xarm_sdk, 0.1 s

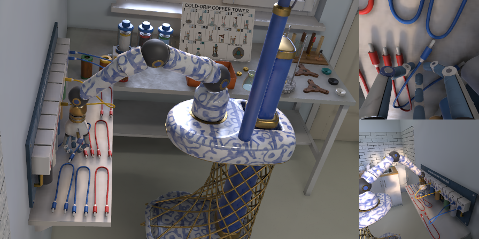R 585 101 20, 5 -2 -100, 94 -32 5, 21, tips 0 -18 146, 16 9 146, -16 9 147. Base. Camera 508 1518 1253, -17 -79 -59, -98 11 14
arm.set_servo_cartesian([585.1, 101.0, 20.2, 176.9, 0.3, 71.1])
arm.set_gripper_position(123)
arm.move_thumb(0.0, -17.8, 146.4)
arm.move_index(15.9, 9.4, 146.3)
arm.move_middle(-16.0, 9.4, 146.6)
base.move(0.0, 0.0, 0.0)

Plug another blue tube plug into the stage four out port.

arm.set_servo_cartesian([584.5, 101.6, 16.0, 176.8, 0.2, 71.1])
arm.set_gripper_position(31)
arm.move_thumb(0.0, -12.4, 144.9)
arm.move_index(10.5, 5.8, 143.8)
arm.move_middle(-10.0, 5.7, 143.6)
base.move(-0.1, 0.0, 0.0)
